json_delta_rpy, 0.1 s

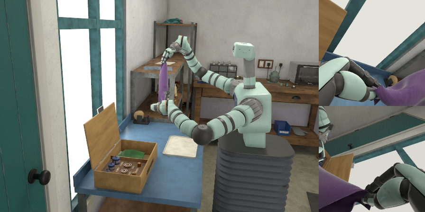R 559 -145 533, 49 20 -85, 25 90 36, 0, tips 13 35 105, 19 41 105, 5 38 105. L 547 48 302, -10 -98 -17, -96 5 28, 0, tips 12 -33 106, 19 -40 105, 5 -39 106. Base. Camera 291 1589 758, 16 -95 -28, -98 -17 3

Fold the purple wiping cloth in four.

{"right": {"position": {"x": -0.7, "y": -5.1, "z": -5.6}, "rotation": {"roll": 1.8, "pitch": 0.2, "yaw": -1.8}}, "left": {"position": {"x": 2.1, "y": 5.0, "z": 7.7}, "rotation": {"roll": 2.8, "pitch": -0.7, "yaw": 0.0}}}
